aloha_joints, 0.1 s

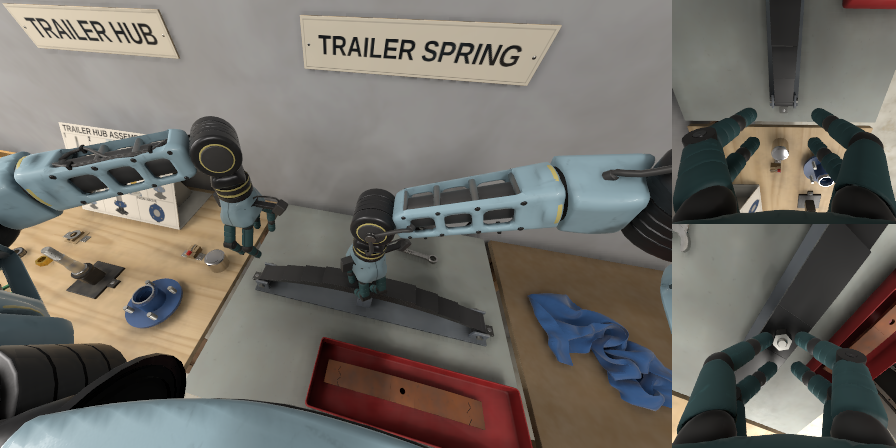R joints 110 11 -116 107 -77 65 54, 367 15 133, 0 0 -100, -82 -57 0, 22, tips 18 -19 131, 19 19 131, -19 15 129, -19 -16 130. L joints 104 73 -99 127 96 -91 54, 379 260 211, 0 0 -100, -100 0 0, 56, tips 19 36 131, 19 -36 131, -19 -36 131, -19 36 131. Torso joints 711. Base. Camera 129 20 608, 63 15 -76, 23 -97 0
[1.822, 1.269, -1.725, 2.221, 1.680, -1.591, 0.947, 0.50, 0.019, 0.036, 0.131, 0.019, -0.036, 0.131, -0.019, -0.036, 0.131, -0.019, 0.036, 0.131, 1.912, 0.187, -2.019, 1.869, -1.335, 1.126, 0.951, 0.19, 0.018, -0.019, 0.131, 0.019, 0.019, 0.131, -0.019, 0.015, 0.129, -0.019, -0.016, 0.130, 0.711, 0.000, 0.000, 0.000]

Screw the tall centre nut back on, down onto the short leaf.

[1.822, 1.268, -1.725, 2.221, 1.680, -1.591, 0.948, 0.51, 0.019, 0.037, 0.131, 0.019, -0.036, 0.131, -0.019, -0.036, 0.131, -0.019, 0.036, 0.131, 1.882, 0.237, -1.988, 1.921, -1.387, 1.161, 0.335, 0.21, 0.018, -0.020, 0.131, 0.019, 0.019, 0.131, -0.019, 0.019, 0.130, -0.019, -0.019, 0.130, 0.711, 0.000, 0.000, 0.000]
